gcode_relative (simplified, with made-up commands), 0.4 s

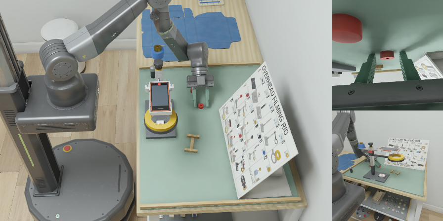R 599 11 24, 0 -77 -63, 100 1 0, 40. Base. Camera 411 -1125 1285, 2 66 -75, 100 -4 -1

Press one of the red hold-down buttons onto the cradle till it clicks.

G91 G1 X0.0 Y0.0 Z0.0 A0.0 B0.0 C0.0 S0.0
